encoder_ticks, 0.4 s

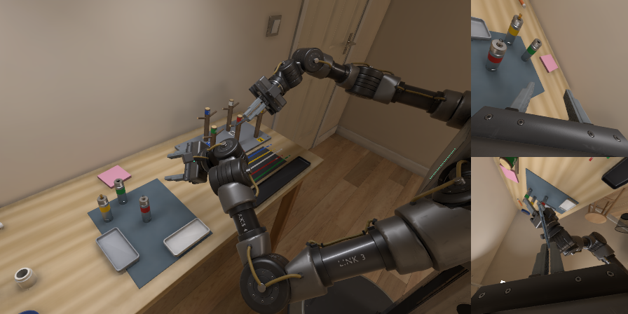R joints 85 -5 -66 55 -53 20 19, 599 226 263, -6 91 -41, -75 -31 -59, 5. L joints 37 40 -21 101 -33 -76 -64, 685 446 119, 77 39 -51, 63 -59 51, 58. Torso joints 664. Camera 195 756 636, 49 -60 -63, -71 -70 12
3020,1987,1300,2670,1449,2272,2264,5,2467,2506,1805,3197,1669,1186,1324,58,664

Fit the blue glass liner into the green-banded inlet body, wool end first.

2969,1987,1379,2658,1437,2265,2397,5,2594,2496,1626,3025,1723,1088,1306,58,664
